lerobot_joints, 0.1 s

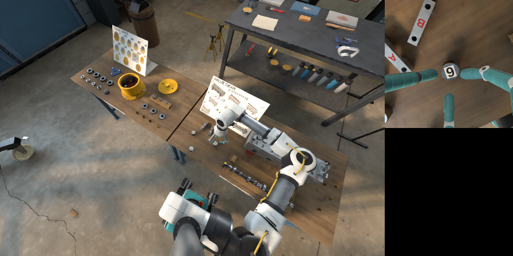R joints 97 19 -97 92 -88 84 48, 494 47 83, 0 -1 -100, -91 -41 0, 38, tips 0 -25 199, 22 13 199, -21 13 199. Torso joints 309. Base. Camera 93 25 1014, 39 21 -90, 46 -89 0
{"j1.pos": 97.0, "j2.pos": 19.0, "j3.pos": -97.1, "j4.pos": 91.5, "j5.pos": -87.6, "j6.pos": 84.2, "j7.pos": 48.3, "grip.pos": 22, "thumb_x.pos": 0.0, "thumb_y.pos": -25.4, "thumb_z.pos": 199.0, "index_x.pos": 21.8, "index_y.pos": 13.3, "index_z.pos": 199.4, "middle_x.pos": -21.4, "middle_y.pos": 12.7, "middle_z.pos": 199.3, "t1.pos": 309.1, "forward.pos": 0.0, "left.pos": 0.0, "turn_left.pos": 0.0}

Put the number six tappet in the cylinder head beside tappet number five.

{"j1.pos": 96.6, "j2.pos": 18.9, "j3.pos": -97.5, "j4.pos": 91.7, "j5.pos": -88.2, "j6.pos": 83.3, "j7.pos": 48.7, "grip.pos": 21, "thumb_x.pos": 0.0, "thumb_y.pos": -24.7, "thumb_z.pos": 199.0, "index_x.pos": 21.4, "index_y.pos": 12.6, "index_z.pos": 199.8, "middle_x.pos": -21.3, "middle_y.pos": 13.0, "middle_z.pos": 199.3, "t1.pos": 309.2, "forward.pos": 0.0, "left.pos": -0.1, "turn_left.pos": 0.0}
